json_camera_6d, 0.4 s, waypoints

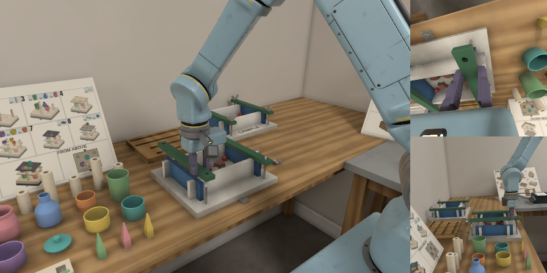R -22 77 692, 1 92 38, -81 23 -53, 25. Camera 1251, -1 -92 -39
{"arm": {"position": [-0.022, 0.077, 0.692], "rotation": [0.581, 0.307, -0.754, -0.814, 0.230, -0.533], "gripper": 0.025}}

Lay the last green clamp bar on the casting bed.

{"arm": {"position": [-0.024, 0.079, 0.698], "rotation": [0.588, 0.330, -0.739, -0.809, 0.236, -0.538], "gripper": 0.015}}
